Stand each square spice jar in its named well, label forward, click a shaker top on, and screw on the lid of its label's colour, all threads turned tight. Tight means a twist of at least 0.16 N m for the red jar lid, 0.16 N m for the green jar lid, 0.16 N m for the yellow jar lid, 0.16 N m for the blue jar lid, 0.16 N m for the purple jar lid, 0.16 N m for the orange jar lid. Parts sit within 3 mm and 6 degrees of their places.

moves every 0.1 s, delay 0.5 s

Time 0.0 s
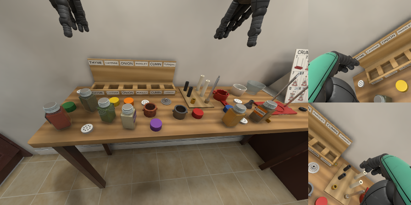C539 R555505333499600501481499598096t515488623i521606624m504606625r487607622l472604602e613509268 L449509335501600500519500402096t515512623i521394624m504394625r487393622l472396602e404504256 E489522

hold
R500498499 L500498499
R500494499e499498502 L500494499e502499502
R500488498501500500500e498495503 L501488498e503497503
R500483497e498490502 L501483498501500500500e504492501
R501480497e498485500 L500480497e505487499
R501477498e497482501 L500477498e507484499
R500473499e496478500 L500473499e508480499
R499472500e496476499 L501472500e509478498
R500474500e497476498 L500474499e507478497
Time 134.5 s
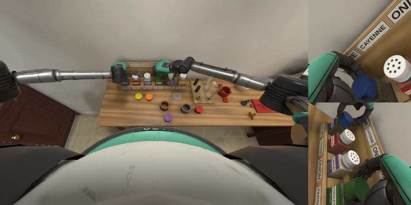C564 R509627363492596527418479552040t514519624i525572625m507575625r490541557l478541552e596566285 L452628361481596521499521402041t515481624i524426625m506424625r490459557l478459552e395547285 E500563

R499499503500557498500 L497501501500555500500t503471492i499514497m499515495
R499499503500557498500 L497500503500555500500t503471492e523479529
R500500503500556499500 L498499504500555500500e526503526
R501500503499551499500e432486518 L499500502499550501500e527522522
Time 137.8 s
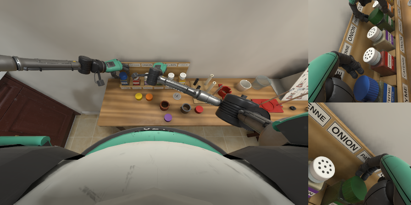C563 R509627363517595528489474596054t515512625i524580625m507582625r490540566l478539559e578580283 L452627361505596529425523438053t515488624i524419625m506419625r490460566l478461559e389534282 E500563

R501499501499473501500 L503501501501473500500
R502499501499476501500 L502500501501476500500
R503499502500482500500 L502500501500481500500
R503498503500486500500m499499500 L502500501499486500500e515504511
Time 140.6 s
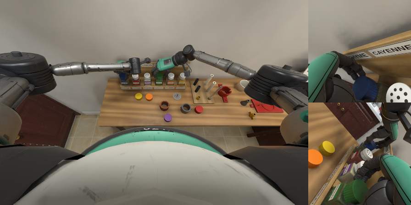C564 R509627363477596516403478488042t515516625i524572625m506575626r490540565l479539559e586560295 L452628362472596504563522425042t515482625i524426626m506424626r490460565l478461559e416553298 E500563

R500500497500524500500l500500498 L500499497500524500500m500514496r500500497l500500498
R499499499500516500500r500501497l500501498e511487500 L500500498500516500500
R500500500500511500500e505485504 L500500500501511500500r500499497l500499498e490493496
R501500500500510500500r500501498l500501498 L499500500501510500500
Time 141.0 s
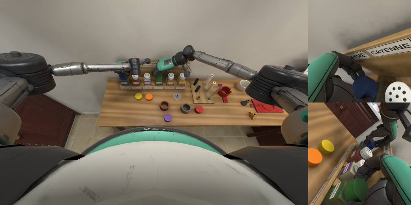C564 R509627363479596518402479497040t515518624i524572625m507575626r490540561l479540556e589560294 L452628362472596506555521419041t515481624i524426625m506424625r490460561l479460556e413552297 E500563

R501500499500510500500e502482506 L499500499500510500500
R500501500500511500500 L499500499500510501500t501474493r499499499l500499498
R500500500500510500500r500501499l500501499e495474513 L500500499500510501500
R500501498499509500500e497479509 L500500500501510500500
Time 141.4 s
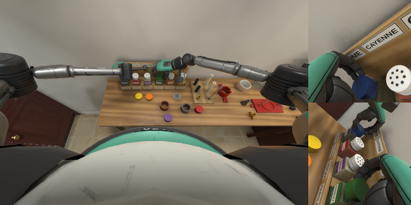C564 R509627363484596523405479522040t515518624i524571625m507575626r490541559l478541554e594556293 L452628361475596513533521408040t516481624i524426625m506424625r490460559l479460554e406550294 E500563

R500501498499510500500e499494503 L500500500501510500500r500498499
R499501498499510500500r499501499 L499499500500510500500
R499500499500514500500 L499499500500513500500
R499500500500522499500 L499500500500521500500
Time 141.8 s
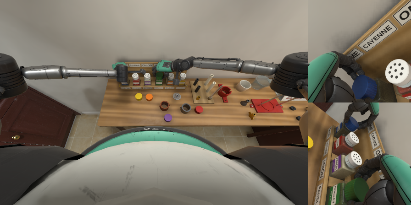C563 R509627364488596526409478536040t515518624i524571625m507575626r490541557l478542552e595547297 L452629361477596517518521404040t515481624i524426625m506424625r490459557l478458551e402547292 E500563

R500500501500529499500e498546478 L499500499501529500500
R500500502500534499500 L497500499501533500500
R499500502500542499500 L496500499500540500500e481484483
R499500502500550500500 L497501500500549500500e487478490
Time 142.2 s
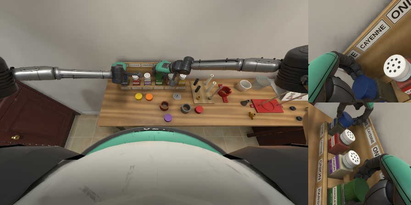C564 R509627363490596527414478546040t515519624i524571625m507575625r490542556l478542551e595546296 L452628361479596519506521402041t515481624i524426625m506424625r490457556l478458551e399546290 E500563

R499500502500555500500 L497501501500554500500
R500500503500557499500e438524508 L496500501500555500500
R499500503499557498500e431513513 L496500502500555500500
R500500503499556498500 L497500503499555500500e526508526
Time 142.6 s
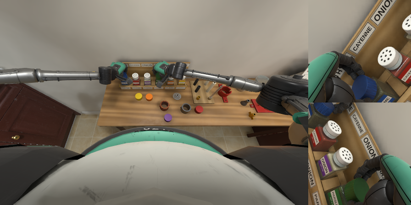C564 R509628363504596528446479581040t515518624i524571625m507575625r489543556l478542551e592567288 L452628361491596527460521411041t515481624i524426625m506424625r490457556l478458551e390540282 E500563

R501500503499550499500 L499501503499549501500
R502500502499542499500e442488508 L500501502499540501500
R503500500499526499500 L502501501499524500500
L502500501499510500500
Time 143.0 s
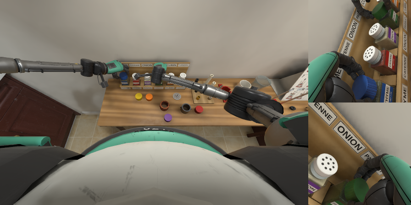C563 R509628364519596520508478597040t515518624i524571625m507575625r489543556l478542551e576576289 L451629361509596527414522454040t515481624i524427625m506424625r490457556l478458551e390533284 E500563

R502499499500502499500
hold
hold
Rt502524494i498490498m499486496 L502501500t500479495i499509498m500511497
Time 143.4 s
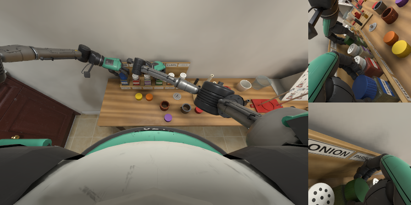C564 R509628364527596503566479572040t515518624i524571625m507575625r489543556l478542551e547574293 L451628361524596516404522516040t515481624i524427625m506424625r490457556l478458551e404538295 E500563

Rt501509499i499496500m500495499 Lt500492499i500503500m500504499
R501500500t500499500i500501500m500501500 Lt500501500i500499500m500499500
Rt500499500m500501500 Lt500501500
Rt500499500i500502500m500502500 Lt500501500i500498500m500498500
Rt500499500i500502500m500502500 Lt500501500i500497500m500497500
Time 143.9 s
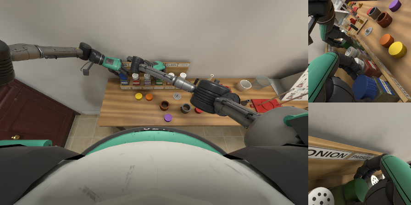C564 R509627364528596502567479571040t515518624i524571625m507575626r489543556l478542551e546573293 L451628361524596515404521518040t515481624i524427625m506425625r490457556l478458551e404538296 E500563

Rt500496500i500506500m500505500r500500501l500500501 Lt500505500i500495500m500495500r500501501l500500501
Rt499495499i500507500m500505499r500500503l500498503 Li500495500m500497500r500502504l500502504
Rt499498500m500502499r500499503l501497505 Lm501499500l500501503
Rr500498506l501498504 Lt500501500r500501506l501502505
